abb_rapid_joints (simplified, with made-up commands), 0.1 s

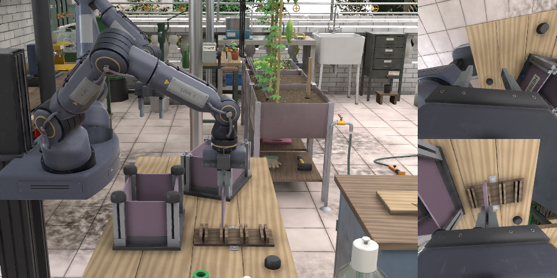R joints 28 41 23 83 -41 61 -74, 526 -334 140, 0 0 -100, 100 -8 0, 4. L joints 5 -3 6 136 -26 50 -86, 271 240 207, 0 0 -100, 97 -26 0, 66. Torso joints 581. Base. Camera 486 -1600 673, 0 96 -29, 100 0 0
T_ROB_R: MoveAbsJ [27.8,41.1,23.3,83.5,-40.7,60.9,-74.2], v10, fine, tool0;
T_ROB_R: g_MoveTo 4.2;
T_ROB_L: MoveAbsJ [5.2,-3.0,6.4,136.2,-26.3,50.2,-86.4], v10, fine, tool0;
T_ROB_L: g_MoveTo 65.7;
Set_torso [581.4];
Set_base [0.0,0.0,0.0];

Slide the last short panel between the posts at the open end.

T_ROB_R: MoveAbsJ [24.0,37.4,22.9,82.6,-37.4,65.4,-64.9], v300, fine, tool0;
T_ROB_R: g_MoveTo 0.4;
T_ROB_L: MoveAbsJ [5.3,-2.9,6.4,136.2,-26.4,50.1,-86.3], v10, fine, tool0;
Set_base [0.1,-0.1,0.0];
